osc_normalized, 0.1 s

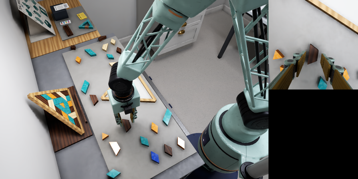R 578 144 76, -1 1 -100, -79 -62 0, 50. Base. Camera 402 526 926, 19 -55 -81, -95 -31 -1

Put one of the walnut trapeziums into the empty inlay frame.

[0.000, 0.000, 0.000, 0.004, -0.004, -0.006, 0.43, 0.000, 0.000, 0.000]
